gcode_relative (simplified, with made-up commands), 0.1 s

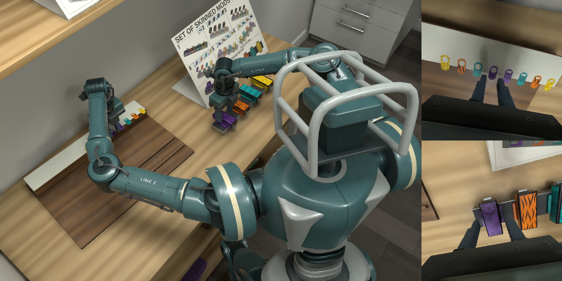R 490 78 870, 0 0 -100, 57 -82 0, 53. L 535 468 873, 1 0 -100, 49 -87 0, 24. Base. Camera -337 350 1876, 58 -15 -80, -29 -96 -3

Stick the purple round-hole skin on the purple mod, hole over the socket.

T1 G91 G1 X-0.1 Y0.1 Z-5.0 A0.2 B0.0 C0.0 S52.6
T2 G91 G1 X-0.3 Y-0.1 Z-3.6
